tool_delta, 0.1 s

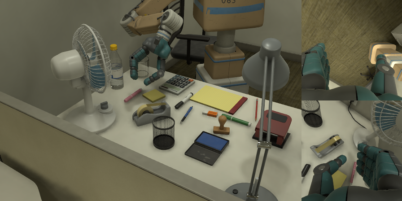R -58 671 1254, -49 73 -47, -87 -39 31, 33, tips 0 -31 180, 43 28 183, 14 28 183, -14 28 183, -43 28 183. L 1172 490 1473, 0 100 0, -98 0 -18, 156, tips 0 97 180, 43 -93 183, 14 -93 183, -14 -93 183, -43 -93 183. Camera 815, -2 53 85, 100 3 0

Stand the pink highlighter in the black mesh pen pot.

R479516509507475504501t500500500i500500500m500500500r500500500l500500500 L500500500
